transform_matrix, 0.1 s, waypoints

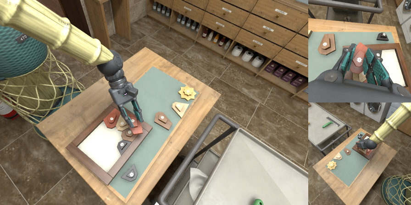R 814 -143 111, 52 -36 -78, -57 -82 0, 31. Camera 944 -376 676, -13 51 -85, 93 36 7
matrix: 0.635 -0.574 0.517 0.814 -0.448 -0.819 -0.359 -0.143 0.629 -0.004 -0.777 0.111; gripper: 0.031

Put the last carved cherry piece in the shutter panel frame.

matrix: 0.553 -0.701 0.450 0.808 -0.547 -0.713 -0.439 -0.171 0.629 -0.004 -0.777 0.111; gripper: 0.001
